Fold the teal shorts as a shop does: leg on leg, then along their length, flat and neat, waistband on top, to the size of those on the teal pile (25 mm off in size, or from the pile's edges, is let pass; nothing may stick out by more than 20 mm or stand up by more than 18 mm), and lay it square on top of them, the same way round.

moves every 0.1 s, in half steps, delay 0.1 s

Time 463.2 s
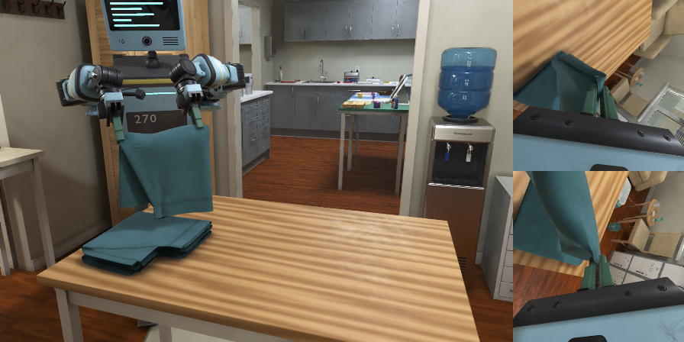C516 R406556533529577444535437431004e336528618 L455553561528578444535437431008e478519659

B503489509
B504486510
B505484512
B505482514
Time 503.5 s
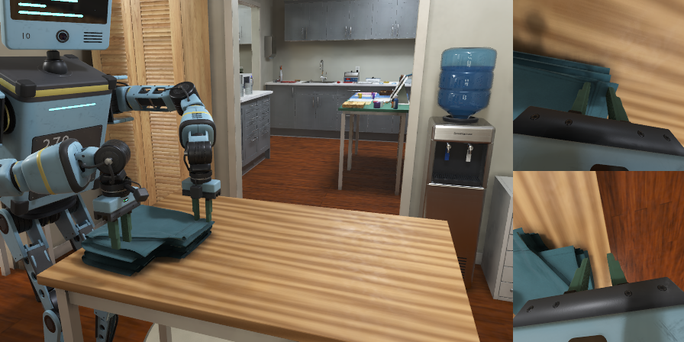C516 R419607475500600500467500405031e343564471 L457623545499600500595501467030e439535613

R516500499 L499502506
R521498503 L500492507
R522498508 L499482510
R525498513 L496474512499500498500
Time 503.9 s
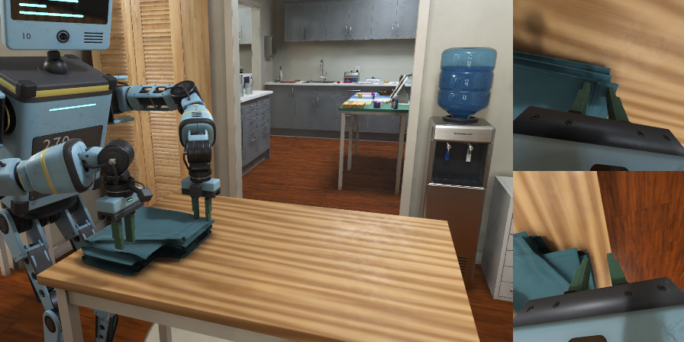C516 R422607475499600500467500406031e346563472 L456622546499600500595501467030e439534614

R528500513 L491474513
R531502518 L493476514
R533504522 L491482515
R533506526 L491486515
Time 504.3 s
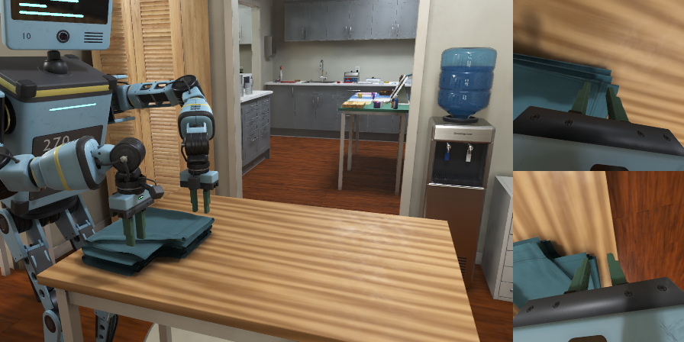C516 R428607478499600500467500405031e352562476 L455616549500600500594500467030e441529618

R533506529 L491488515
R534506530 L493490514
R535504532499500498497 L495494510
R532506534 L495496508
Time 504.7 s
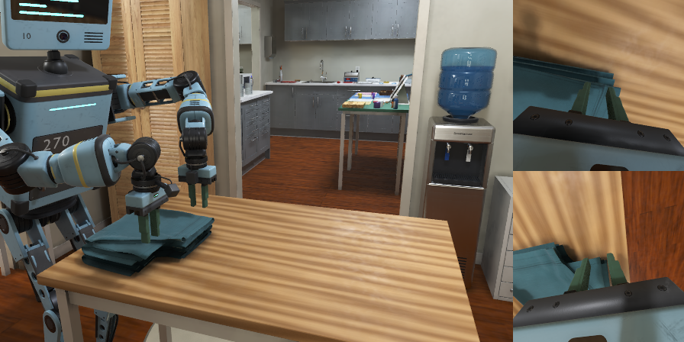C516 R436608484499600500467500405031e359561483 L453613552500600500595500467030e441525622

R527506535
R526506533 L499500503
R522506531
R517504527
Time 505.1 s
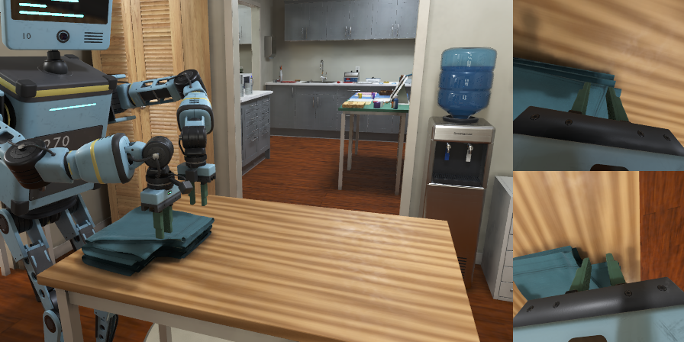C516 R442609492500600500467500405028e365560490 L453613553500600500594500467030e442525623

R513504525
R511504521
R508504516
R505502511
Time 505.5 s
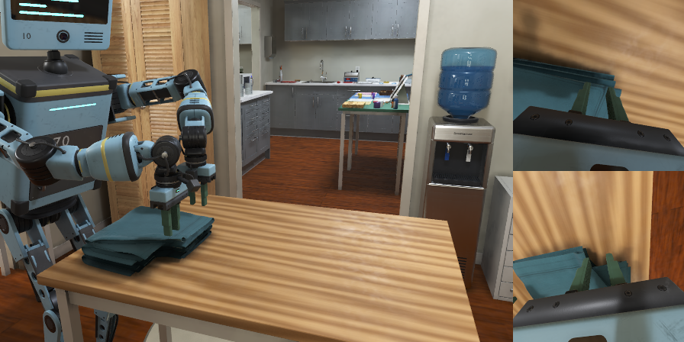C516 R445610497500600500467500405028e368560494 L453613553500600500595500467030e442525623

hold
hold
hold
hold
R499500503 L500496507
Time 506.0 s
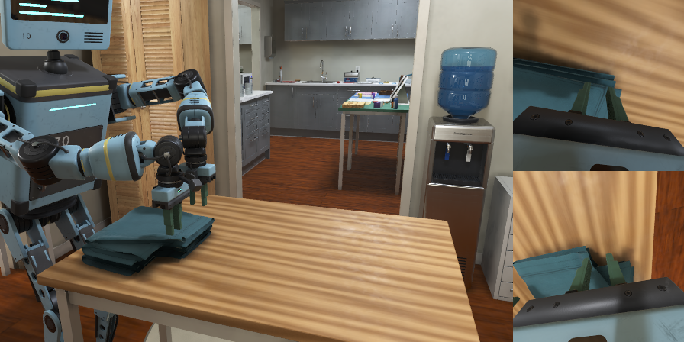C516 R446610498500600500467500405028e369560495 L453613553500600500594500467030e442525623

R502500506 L501490513500500500503
R504500509 L505486518
R504500514 L502484522500500500504
R504500517 L501482528
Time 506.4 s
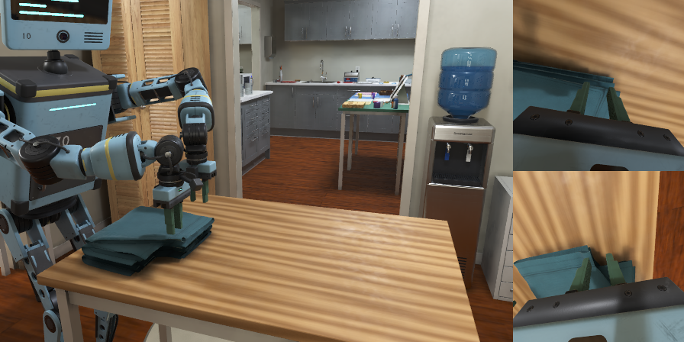C516 R447610500500600500467500405028e369560496 L453610556500600500594500467037e442523626

R505502518 L501480531500500500504
R505502518 L499478532
R504504521 L496478534500500500505
R504506521 L494478535e498474534
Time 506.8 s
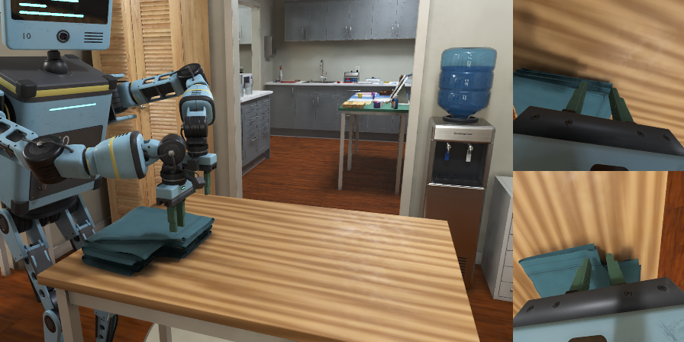C516 R447610504500600500467500405028e370560498 L453606563501600500594499467046e443519633

R504506521 L491476534500500500504
R503508519 L490476533
R504510517503502501500 L490480533501500502504
R504512514 L490482528
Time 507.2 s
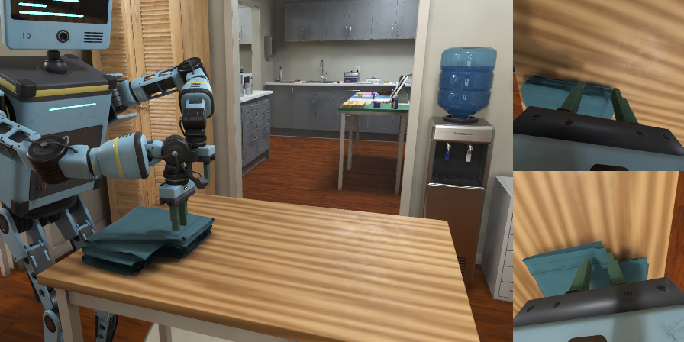C516 R448611509500600500467500406028e371561500 L451601571501600500594499467054e442514641

R503512512500500500500 L489482524500500500504
R502512511 L488486522
R500512507 L489490519
R499512503 L491492513501500502500
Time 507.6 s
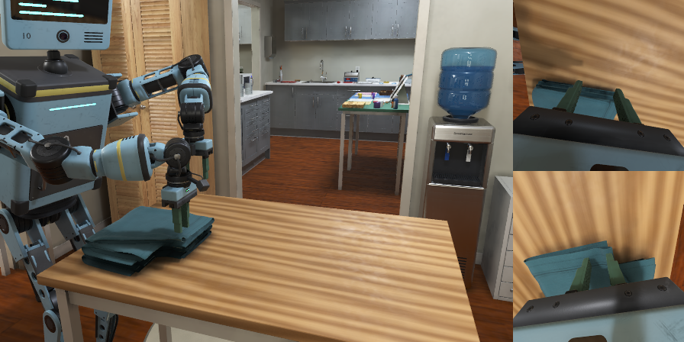C516 R449614511500600500467500406028e372562502 L449597576501600499594499467058e442511647

R500508500 L494494509
R500504500 L496496505
L498500501500500500503
L500500500
